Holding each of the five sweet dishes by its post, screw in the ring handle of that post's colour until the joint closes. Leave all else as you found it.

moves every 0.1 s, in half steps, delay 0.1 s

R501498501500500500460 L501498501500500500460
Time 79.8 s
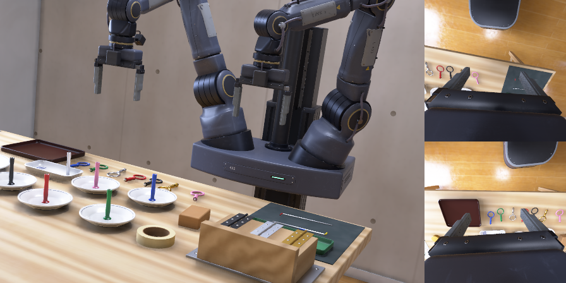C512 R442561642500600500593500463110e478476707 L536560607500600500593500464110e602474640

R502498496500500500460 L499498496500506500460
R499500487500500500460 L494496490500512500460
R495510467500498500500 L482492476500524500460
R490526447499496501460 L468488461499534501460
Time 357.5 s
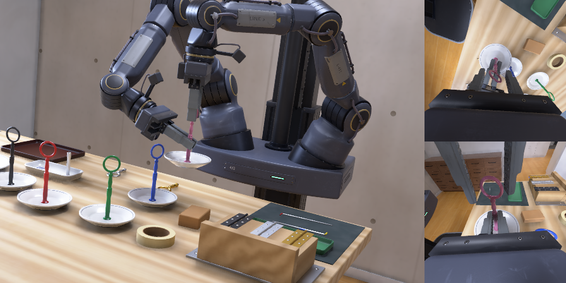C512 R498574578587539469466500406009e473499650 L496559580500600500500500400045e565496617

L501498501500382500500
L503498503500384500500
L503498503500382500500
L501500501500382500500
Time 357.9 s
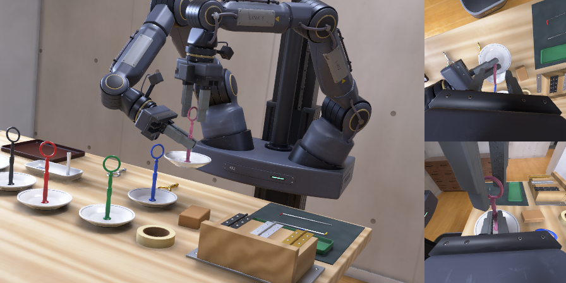C512 R498574578587539469466500406009e473499650 L496559580500600500580500440045e563495621

L501500501499380501500
L501498501499382501500
L504498502501384501500
L503498500501384501500
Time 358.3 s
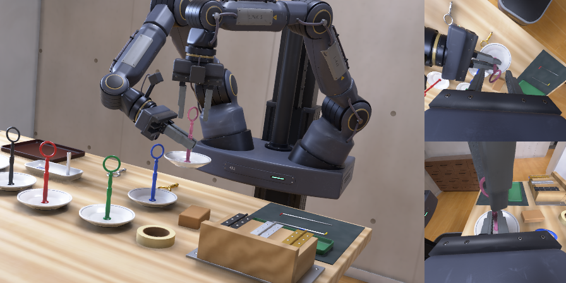C512 R498574578587539469466500406009e473499650 L496559580500600499599500510045e561494624

L503498500500382500500
L500498503500384500500
L503498503500384500500
L504498502499384501500
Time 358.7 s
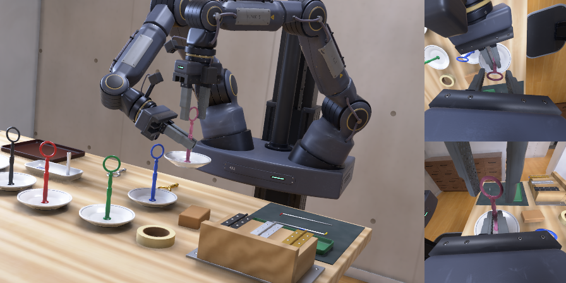C512 R498574578587539469466500406009e473499650 L496559580500600500559500581045e558494628

L503498500499384501460
L501498501501384501460
L501500501501390501460
L503500503500428500500
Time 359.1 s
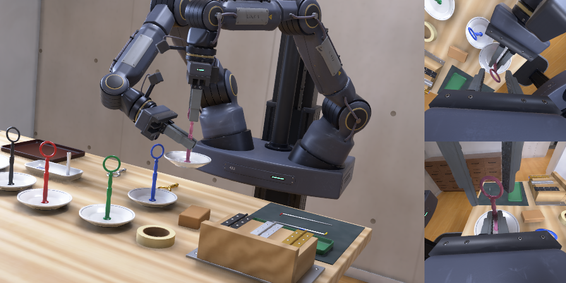C512 R498574578587539469466500406009e473499650 L496559580500600500471500596037e554494632

L504498502500474500463
hold
L503498500499500501500
hold
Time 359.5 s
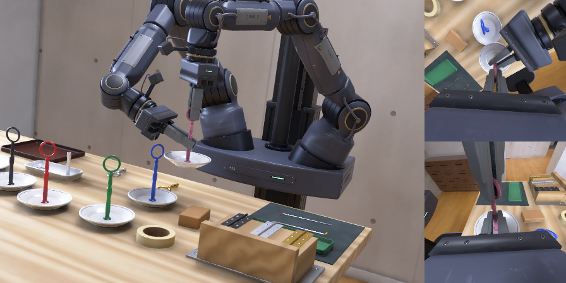C512 R498574578587539469466500406009e473499650 L496559580500600500460500592004e554494633

hold
L501498501500546500500
L501498501500592500500
L501498501500614500500
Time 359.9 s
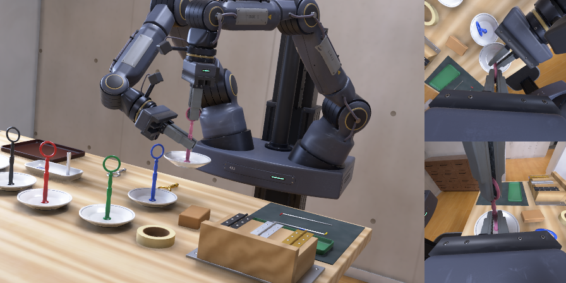C512 R498574578587539469466499406009e473499650 L496559580500600500480500598004e554494632

L504498502500616500500
L503498503500616500500
R503498500500500500500 L503498503500616500500
L503498503500616500500
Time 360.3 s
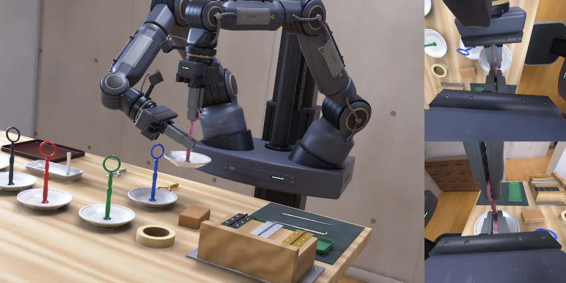C512 R498574578587539469466499406009e473499650 L496559579500600499558501582004e557493629

L503498503501616499500
R501498501 L503498503501616499500
L503500503501614499500
L503500503501616499500
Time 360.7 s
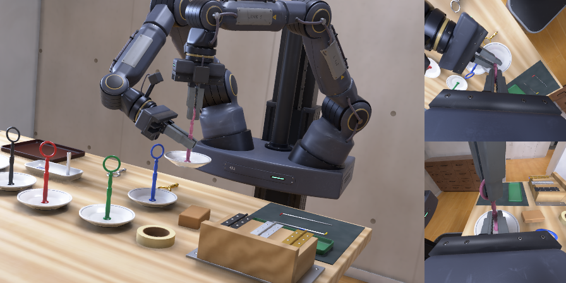C512 R498574578587539469467500406009e473499650 L496559579500600499600500503004e561494624

L504500502501618499500
L504498502501618499500
L504498502501616499500
L504498502501616499500
